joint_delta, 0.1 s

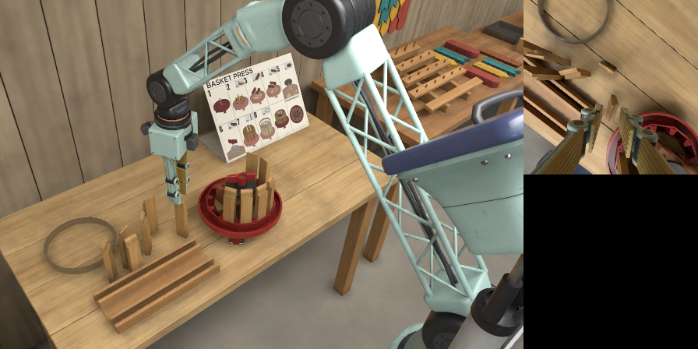R joints -13 34 97 0 48 -18, 798 172 185, 0 0 -100, 51 -86 0, 32. Torso joints 23. Base. Camera -66 687 1096, 55 -53 -64, -66 -75 6

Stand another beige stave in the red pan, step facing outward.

R502500501500499586500
